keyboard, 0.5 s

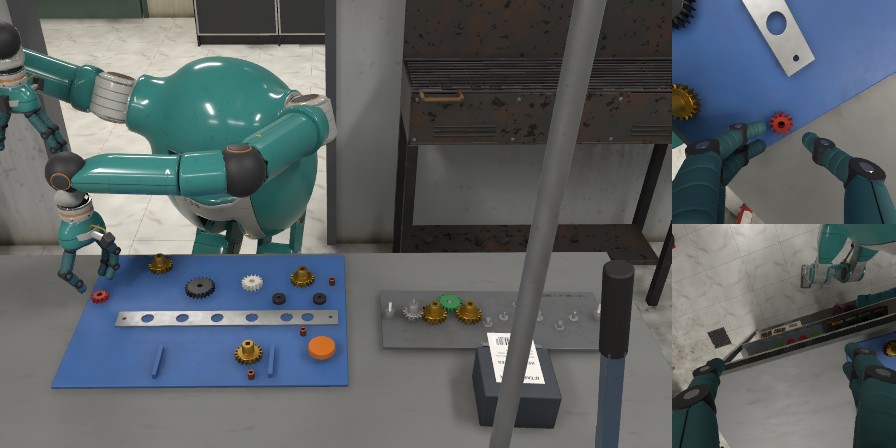R -646 691 1299, 0 100 0, 97 0 -24, 126, tips 0 -75 146, 12 74 147, -12 74 147. L -469 839 1047, 0 100 -1, -58 -1 -82, 39, tips 0 29 146, 12 -27 146, -12 -27 147. Base. Camera 902, 0 56 83, 100 0 0

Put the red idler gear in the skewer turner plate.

L> d1 f33 w2
